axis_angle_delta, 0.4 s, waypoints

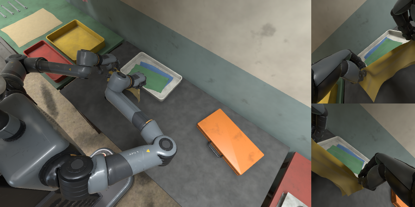R 549 15 161, 11 0 -99, 99 2 11, 0, tips 17 33 123, 23 46 123, 6 42 122, -14 43 57. L 533 196 163, 10 0 -100, -100 0 -10, 0, tips 19 -47 119, 25 -61 125, 6 -54 123, -14 -43 56. Base. Camera 194 -430 977, 36 32 -88, 67 -74 0

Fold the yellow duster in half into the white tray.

right position: 2.5 -1.6 -0.2; rotation: 0.37 0.93 -0.01 0.4; thumb: 0.4 3.0 -1.3; index: -0.1 -1.5 -0.7; middle: 0.0 -0.9 -0.6; ring: 0.0 -0.1 0.1
left position: 2.4 -1.6 -0.3; rotation: -0.37 0.82 -0.43 0.3; thumb: 0.2 -1.9 -1.0; index: -0.1 1.8 -0.7; middle: 0.0 1.1 -0.6; ring: 0.0 0.0 0.0
base: 0.0 0.0 0.0
